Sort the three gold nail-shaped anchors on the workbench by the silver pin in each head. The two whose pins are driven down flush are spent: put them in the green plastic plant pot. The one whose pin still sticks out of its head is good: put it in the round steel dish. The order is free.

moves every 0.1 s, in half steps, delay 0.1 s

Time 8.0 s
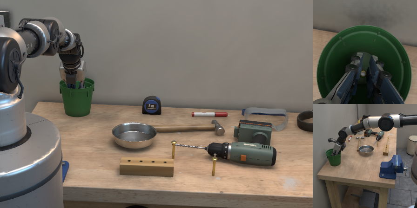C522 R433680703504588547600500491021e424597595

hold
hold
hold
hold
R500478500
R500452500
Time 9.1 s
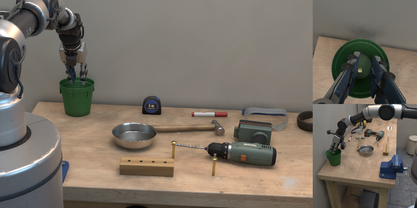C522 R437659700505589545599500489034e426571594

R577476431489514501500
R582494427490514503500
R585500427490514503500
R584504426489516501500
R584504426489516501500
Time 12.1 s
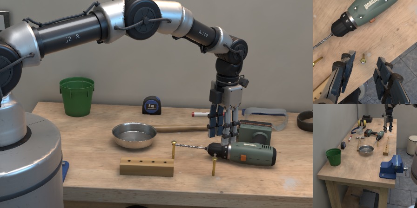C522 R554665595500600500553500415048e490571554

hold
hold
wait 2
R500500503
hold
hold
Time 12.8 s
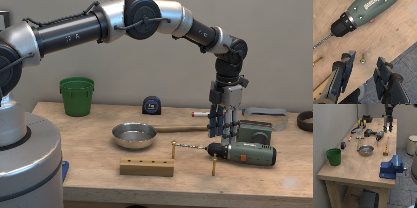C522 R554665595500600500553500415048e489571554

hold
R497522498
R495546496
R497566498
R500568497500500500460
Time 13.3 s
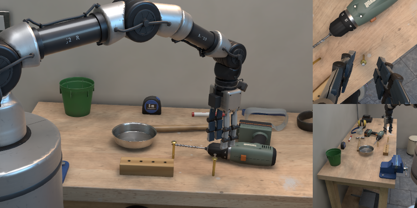C522 R554671595500600500553500415048e490576554

R498558499500500500460
R500540500500500500460
R500520500500500500460
R500506500500500500463
hold
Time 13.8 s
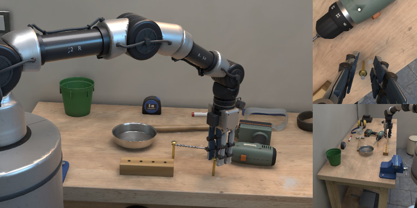C522 R554683594500600499553500415024e491584555

R500498500
hold
hold
hold
hold
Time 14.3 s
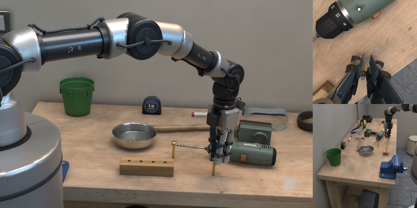C522 R554682594500600499553500415015e491583555

hold
R501500498
hold
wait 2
R500478500
R499452502
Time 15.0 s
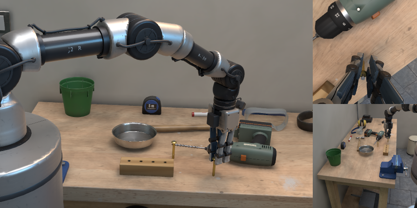C522 R554681594500600499553500415015e491582555

R496424505502498497500
R487408510504498495500
R468410528505494494500
R449426546505488494500
R432452561504484495500
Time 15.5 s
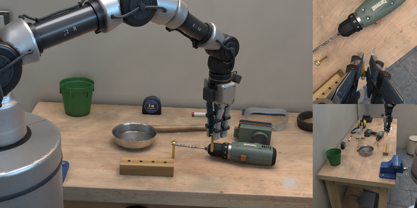C522 R548660600505600504557500418015e484559555

R423474569504482495500
R419492571505480494500
R416498574507480495500
R418500573507480495500
R418502573507480495500
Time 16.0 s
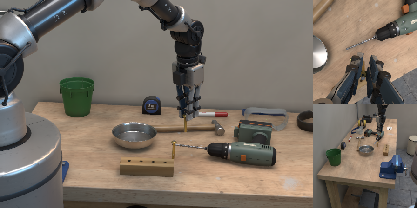C522 R526657619510599509571500430015e472548564

R419502574507480495500
R416502574507480495500
R416502574507480495500
R418504573508480496500
R423514569508480496500
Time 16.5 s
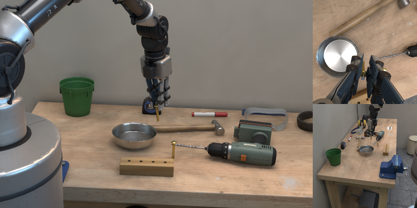C522 R504657639512598517583499444015e459546572

R429524564507482498500
R450532545507488498500
R473532525504494498500
R491522508503496500500
R498508503
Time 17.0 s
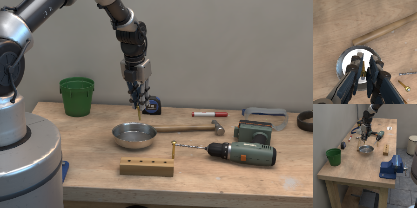C522 R493664649513597522588500452015e454551578

hold
hold
R500518500
R499538502
R499554502
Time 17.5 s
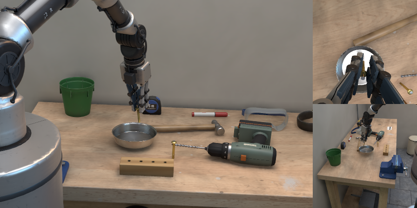C522 R492668649512597523588500453015e455554579

R499556502
R497544498499500502500
R496530492496500502500
R492520484493500502500
R487518477491500505500
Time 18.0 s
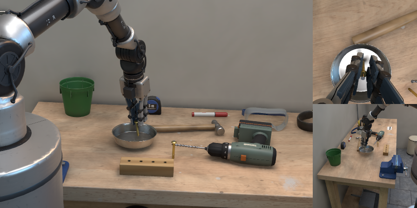C522 R492679648511597520588500453015e456560582

R487522475487500507500
R489528476485500509500
R489532481485500509500
R491532483487500507500
R493530487487500507500
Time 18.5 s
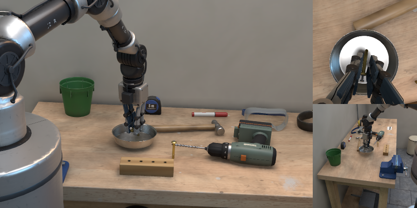C522 R488685642504600508588500453015e457566583

R495526491488500506500
R498518496
R498508499497500500500
hold
R500500500
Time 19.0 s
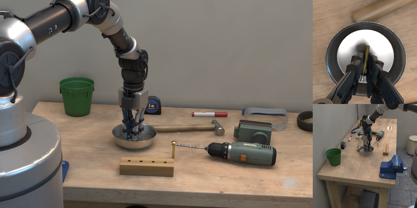C522 R488689641502600502588500453015e457571584

R500500500500500500514
hold
hold
hold
hold
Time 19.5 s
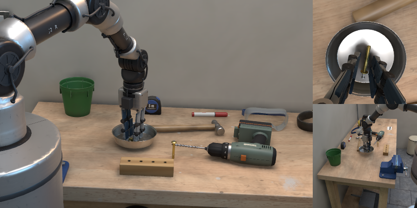C522 R488689641502600502588500453029e457571584

hold
hold
hold
hold
R500478500
R502454501
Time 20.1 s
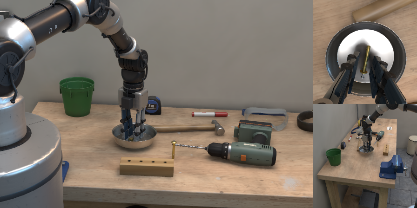C522 R488688641502600502588500453029e457570584

R506424499504500498500
R511410493511502496519
R529406482520506490500
R547418469525512484500
R565440457526516483500
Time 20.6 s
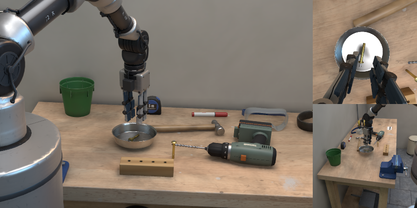C522 R492667638507599513587500450037e456547575

R575460450526516483500
R582476447526518483500
R583482446526518480500
R580492446524518479500
R575504450523518480500
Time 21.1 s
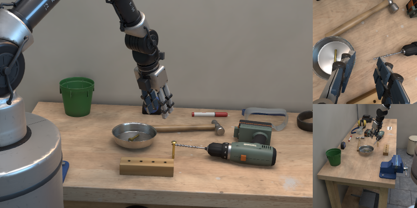C522 R513658625528590534577500437048e463537562

R556520465518512484500
R536530477513506487500
R515524491
R502510497501502498500
R500500500
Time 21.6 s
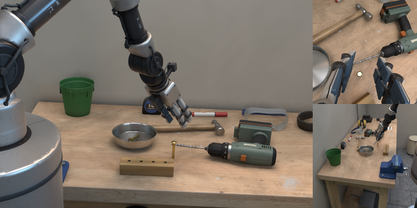C522 R523663618540581543572500431048e468540561

hold
R500504500
R499522502
R496544502
R496562502
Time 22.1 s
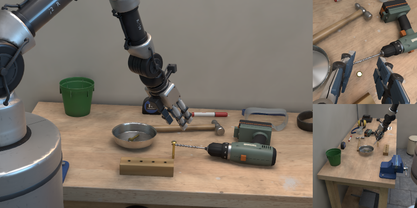C522 R523666618540581542572500431048e469544563

R499568502500500500460
R500558500500500500460
R500540500500500500460
R498520499500500500460
R498508499500500500463
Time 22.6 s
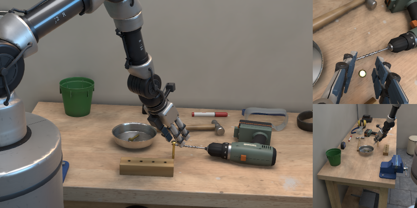C522 R522680619540581542572500431032e472554566

hold
hold
hold
hold
hold
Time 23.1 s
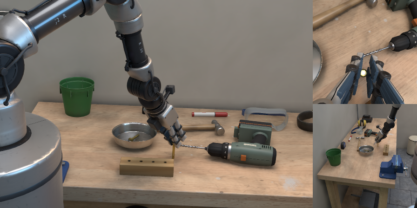C522 R522681618540581542572500431015e473554567

R500476500
R500452500
R499424502
R496406505500498500500
R487396513500496500500
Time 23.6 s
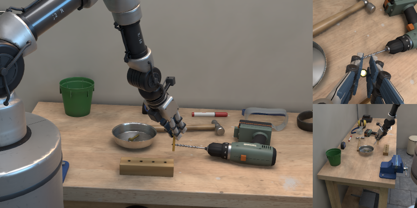C522 R522669619541581542572500431014e468542562

R475398526500492500500
R457414542500488500500
R443430560500486500500
R432452571500482500500
R425470576500480500500
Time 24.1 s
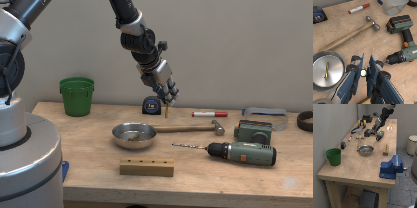C522 R512646629536581546578500438014e456529560

R421486581500480500500
R420494582500480500500
R417500583500480500500
R416502581500480500500
R416502581502482501500
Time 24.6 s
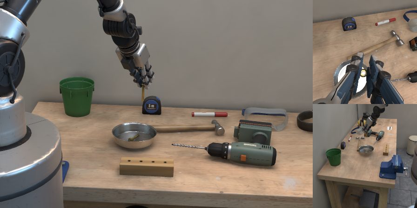C522 R492643650527581551589500453014e447531568

R417504580502482501500
R419502581502482501500
R417502580500482500500
R419500581501482498500
R420502579503484500500
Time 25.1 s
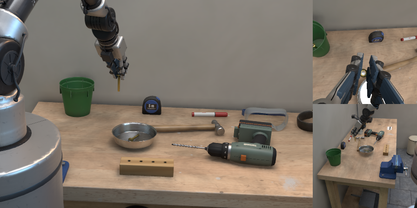C522 R470644671518581555595500469014e438539578

R420502579502484501500
R420502579500484500500
R420502579500484500500
R421502578502486501500
R424502578502486501500
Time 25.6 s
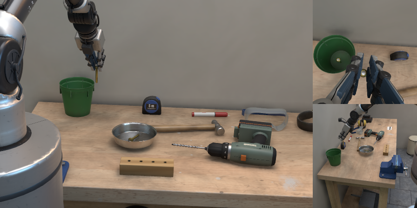C522 R449644692511582557598500482014e429552587

R428502573503488500500
R442502558503490500500
R461500540502494501500
R482498519
R495500506
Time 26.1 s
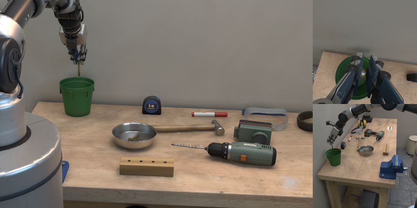C522 R434645708505581558600500491014e424566593

hold
hold
R500520500
R500542500
R498574499
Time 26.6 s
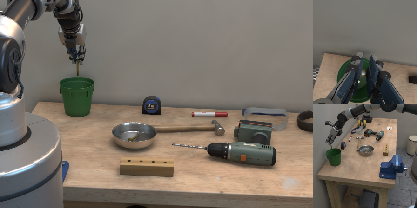C522 R434647708505581558600500491014e424569594

R500590500
R500600500
R500596500
R500580500
R500560500
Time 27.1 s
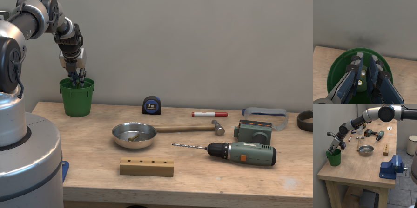C522 R434671708505581558600500491014e424587596

R500540500
R501530498
R500516500
hold
hold
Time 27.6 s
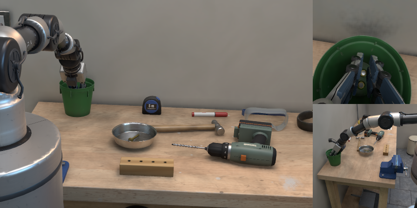C522 R434680708505581558600500491014e424594596

R498500499500498500510
R500500500500498500509
hold
hold
hold
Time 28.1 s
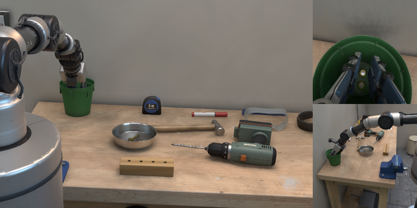C522 R434680708505581558600500492024e424594596

hold
hold
hold
R500480500
R500456500
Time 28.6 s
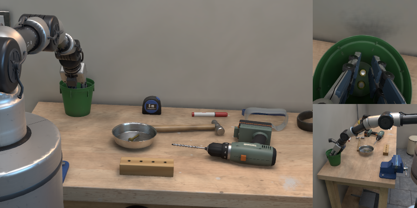C522 R434679708505581558600500492024e424593596

R500426500
R500410497500500500540
R500396497500500500540
R499396492498500499540
R499404476498500499540
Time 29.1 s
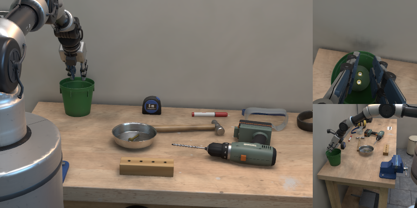C522 R434655707505581559600500492036e424571594

R497416462500500500536
R496440456
R497466462
R497488478
hold
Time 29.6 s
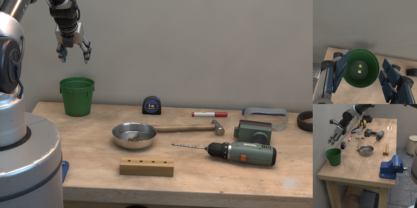C522 R433641698505580559600500492072e423551588

hold
hold
hold
hold
hold
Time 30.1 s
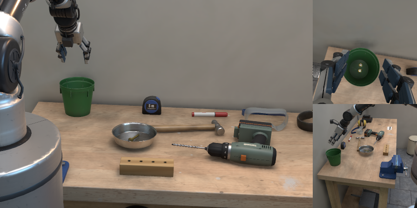C522 R433641698505581559600500492072e423551588

hold
hold
hold
hold
hold
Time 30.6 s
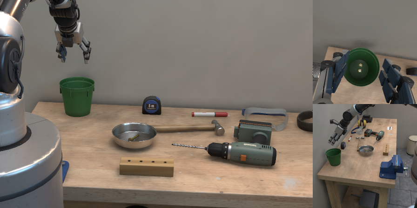C522 R433641698505581559600500492072e423551588

done
